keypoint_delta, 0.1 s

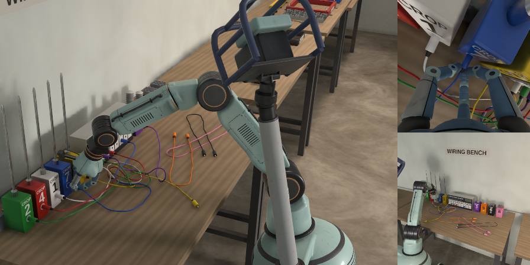R -366 962 1517, -42 89 17, 37 0 93, 3, tips 0 -12 146, 3 9 141, -6 4 145. Base. Camera 1005, 1 45 90, 100 -3 0

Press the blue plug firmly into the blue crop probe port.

R503496499493499483508499519t500491501i515502505m487507502
